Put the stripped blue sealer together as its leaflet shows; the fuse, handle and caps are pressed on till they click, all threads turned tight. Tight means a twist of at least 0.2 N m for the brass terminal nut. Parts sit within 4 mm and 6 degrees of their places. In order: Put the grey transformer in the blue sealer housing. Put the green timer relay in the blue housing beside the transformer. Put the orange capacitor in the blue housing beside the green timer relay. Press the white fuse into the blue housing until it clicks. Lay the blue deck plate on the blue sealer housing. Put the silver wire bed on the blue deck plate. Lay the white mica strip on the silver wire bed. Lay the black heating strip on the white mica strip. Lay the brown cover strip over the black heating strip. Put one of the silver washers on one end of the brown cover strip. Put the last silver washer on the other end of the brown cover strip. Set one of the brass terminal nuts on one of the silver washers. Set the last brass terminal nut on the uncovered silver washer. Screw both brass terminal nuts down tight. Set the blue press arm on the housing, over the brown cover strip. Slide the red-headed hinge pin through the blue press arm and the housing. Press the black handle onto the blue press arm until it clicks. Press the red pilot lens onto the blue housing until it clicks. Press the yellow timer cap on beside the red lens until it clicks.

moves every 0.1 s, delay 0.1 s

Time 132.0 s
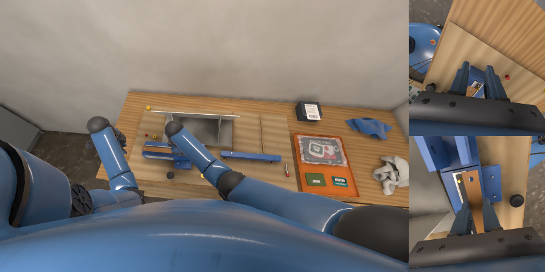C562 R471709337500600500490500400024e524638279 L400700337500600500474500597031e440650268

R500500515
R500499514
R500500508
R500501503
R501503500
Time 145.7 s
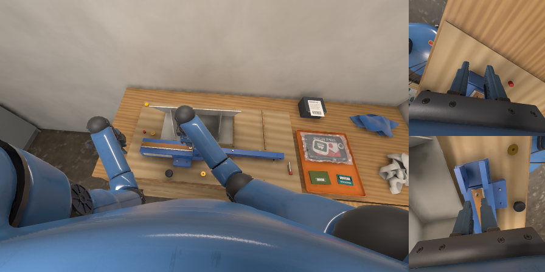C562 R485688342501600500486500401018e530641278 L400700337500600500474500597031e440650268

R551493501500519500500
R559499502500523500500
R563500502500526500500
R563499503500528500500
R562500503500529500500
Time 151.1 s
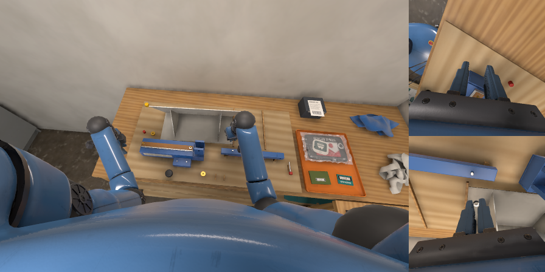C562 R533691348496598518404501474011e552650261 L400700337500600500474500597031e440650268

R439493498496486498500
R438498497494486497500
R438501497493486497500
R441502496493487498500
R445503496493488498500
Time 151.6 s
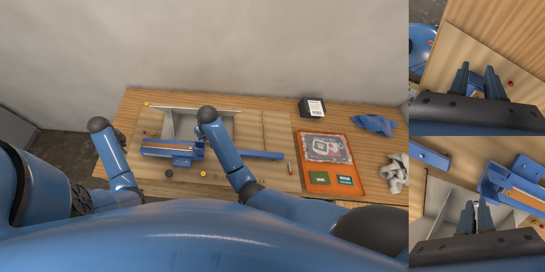C562 R499688347498600509414503449011e539645273 L400700337500600500474500597031e440650268

R457503497494490499500
R471501499496493500500
R486500499498497500500
hold
hold
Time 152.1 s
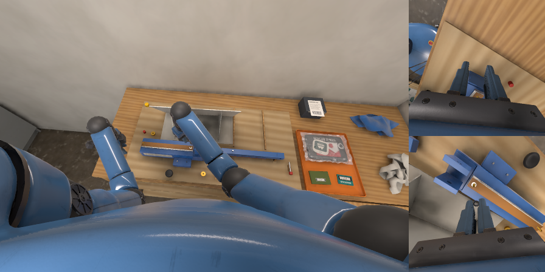C562 R479689345500600500423500436011e527638282 L400700337500600500474500597031e440650268

hold
B499501500
B498505500
B497512500
B495520500
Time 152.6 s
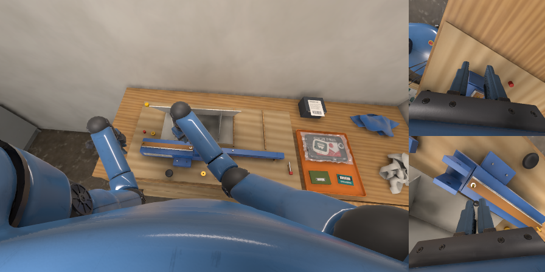C562 R479689345500600500423500436011e526638282 L400700337500600500474500597031e439650268

B493527500
B491534500
B489539500
L498500499 B488542499
B488543499
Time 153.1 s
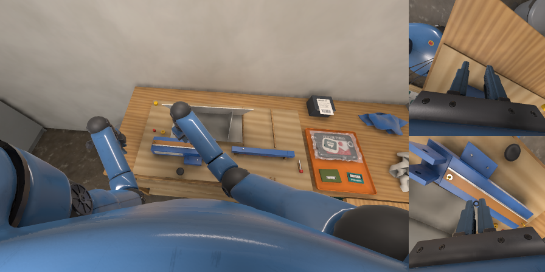C562 R479689345500600500423500436011e527638282 L400700337500600500474500597031e440650267

B489543500
B489540500
B490537500
B491533500
B493527500
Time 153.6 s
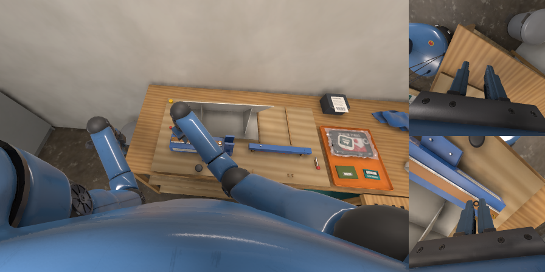C562 R479689345500600500423500436011e528638282 L401700337500600500474500597031e441650268

B494519499
B497511500
hold
hold
hold
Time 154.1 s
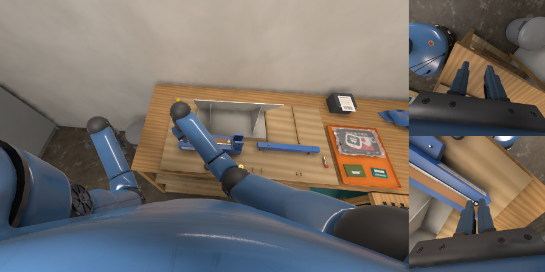C562 R480689346500600500423500436011e528638282 L401700337501600500474500597031e441650268

hold
hold
hold
hold
hold
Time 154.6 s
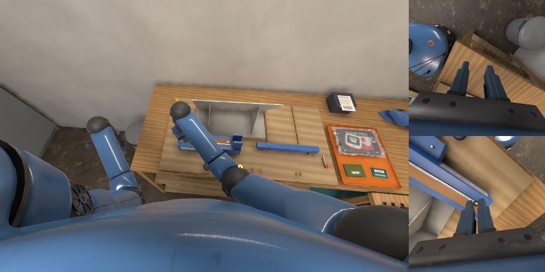C562 R479689345500600500423500436011e527638282 L400700337500600500474500597031e440650268

hold
R495500509
R487501518
R482507525
R481514526
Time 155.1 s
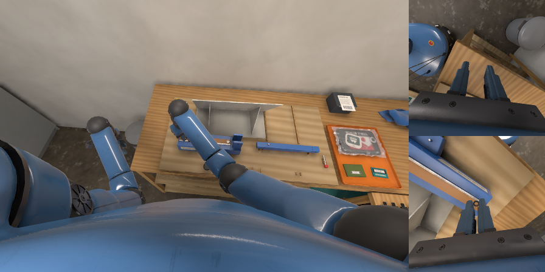C562 R476689349500600500423500436011e524635286 L400699337500600500474500597031e439650268

R486516519
R494514509
R499508502
hold
hold
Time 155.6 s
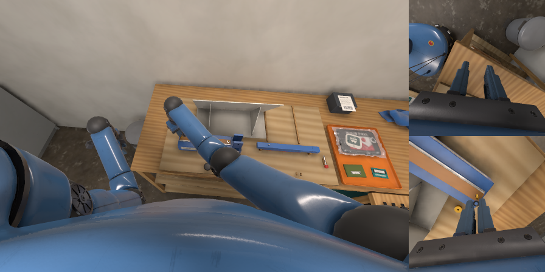C562 R471696357500600500423500436011e518626294 L400700336500600500474500597031e440650267

R500500500
R499502500
R498508500
R498513500
R499513500
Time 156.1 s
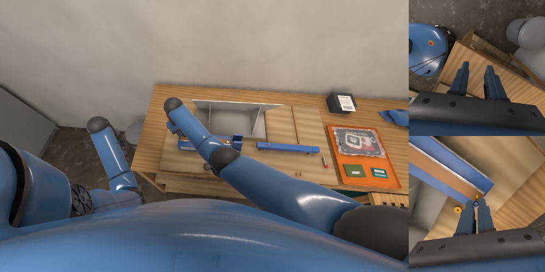C562 R470698357500600500423500436011e518625294 L400700337500600500474500597031e440650268

R500510500
R501505499
hold
hold
hold
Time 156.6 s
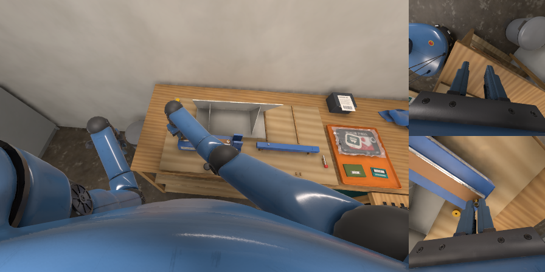C562 R470702358500600500423500436010e516624296 L400700337500600500474500597031e440650268

R500506501
R500512501500500500510
R500508501500500500508
hold
hold
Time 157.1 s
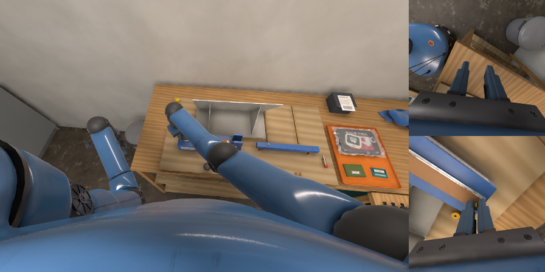C562 R470705358500600500423500436011e515622297 L400699337500600500474500597031e440650268

R500502500
hold
hold
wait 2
R500489500 L508500511500502500509
R501477500 L519501523500504500500
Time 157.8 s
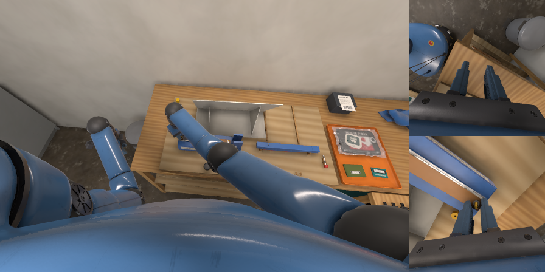C562 R470705358500600500423500436018e516622297 L400700337500600500474500597031e440650268

R506472498500502500500 L530501533500506500500
R514474495500503500500 L538500539500507500500
R529482490500506500500 L545499541500507500500
R544491485500509500500 L548499540500508500500
R553496481500510500500 L551499537501508500500
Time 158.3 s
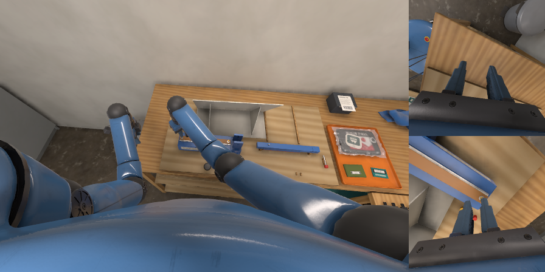C562 R477693355500600500420500440018e523631290 L418700354500600500485500599040e441648278

R556498480500511500500 L553500533501507500500
R556499479499512500500 L555503529500507499500
R556499479499512499500 L555505527500507499500
R556499480500512499500 L556508524501507499500
R556499480500512499500 L556512521501507500500
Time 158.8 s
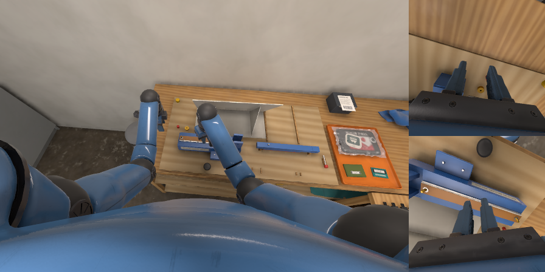C562 R506692345500600500409500458018e541645274 L447701373500600499499501600040e448642293

R556500480499511500500 L552516516500506500500
R556500480499511500500 L545519511500505499500
R553500481500511499500 L528520506501503499500
R548500483500510499500 L512518503
R536500486500508499500 L503511501
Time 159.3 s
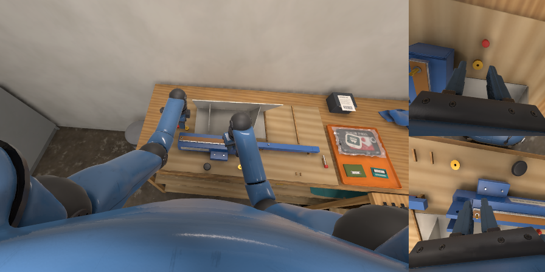C562 R536691334499600500402499479018e552650258 L472711380500600500509500600040e457636303

R524500491500505499500 L500504500500501500500
R513500496
hold
hold
hold
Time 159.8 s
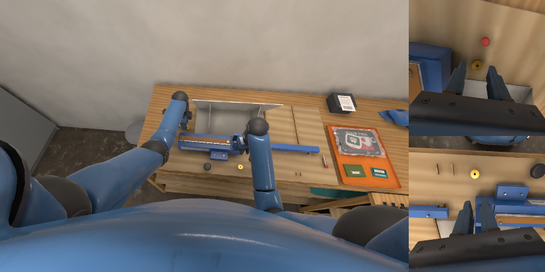C562 R548691330500600500401500487018e555651252 L473714381500600500510500599040e459635305

L498511501500499500500
L498522501
L499523501
L499519501
L499510500
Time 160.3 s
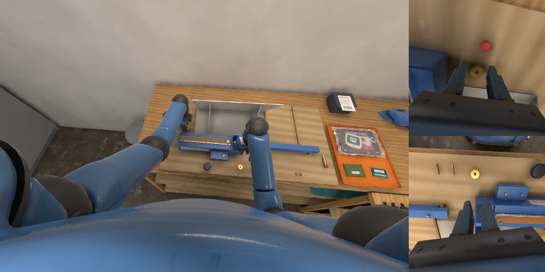C562 R548691330500600500401500487018e555651252 L473721381500600500509500600040e459632309

hold
R500499499
L500499499500500499460
hold
L500500500
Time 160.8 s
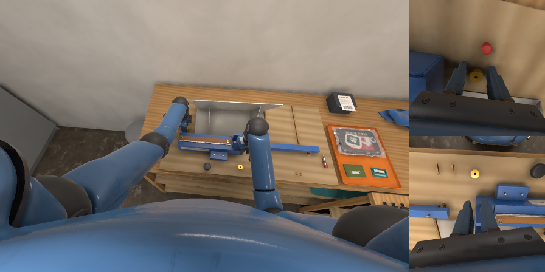C562 R548691330500600500401500487018e555651253 L472724381500600500509500600040e459631310

hold
hold
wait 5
L501501501
hold
hold
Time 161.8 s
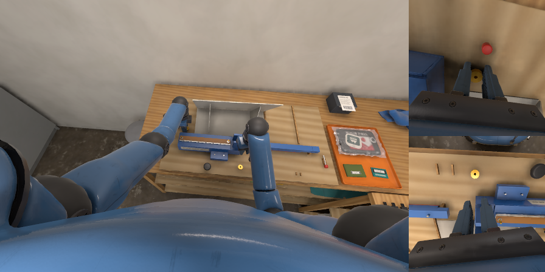C562 R548691330500600500401500487018e555651253 L473724382501600500509500600024e459630311

hold
L500487501501499500500
L500473500503499500500
L499467495506499499500
L499466490508497498500
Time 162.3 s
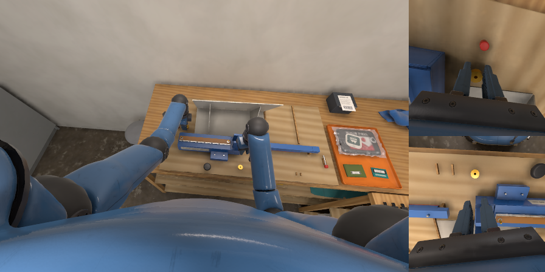C562 R548691330500600500401500487018e555651252 L473718381501600502509498600024e458634305

L498466488509496498500
L497464481508494498500
L496460473507492497500
L494464465502490498500
L492475456491488500500
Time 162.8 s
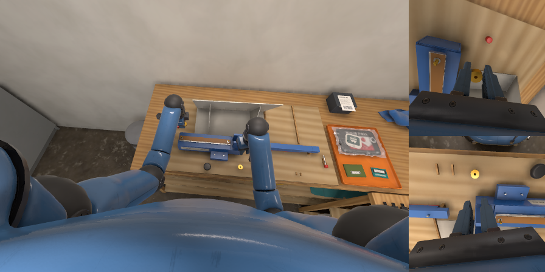C562 R548691330500600500401500487018e555651252 L471698373504598518499482598024e454646284

L493489459486490502500
R500500500 L496501474487494502500
L498506488491497501500
L499504496496498501500
L500501499
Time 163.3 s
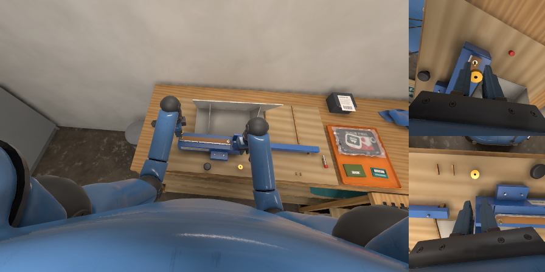C562 R548691330500600500401500487018e555651252 L469693356500600501484499599024e453648279

hold
hold
hold
L499507500500500499500
L499513500
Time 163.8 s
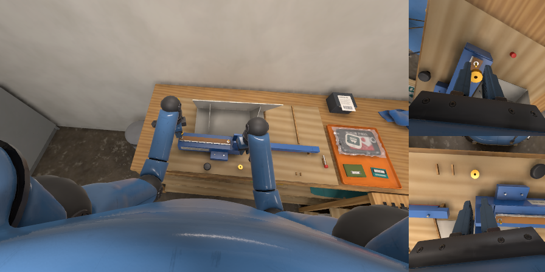C562 R548691330500600500401500487018e555651253 L469693356500600500483500599024e453648279

L499514499
L500512500
L500510499
L500508500
L500505500
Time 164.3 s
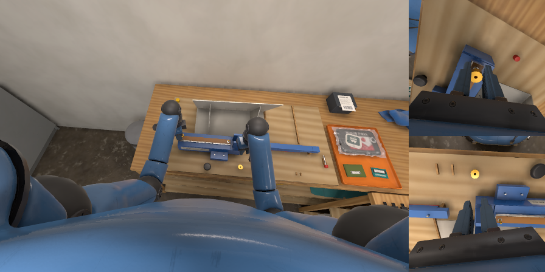C562 R548691330500600500401500487018e555651252 L468700356501600500483500599024e453648277

hold
hold
hold
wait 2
L500499499
hold
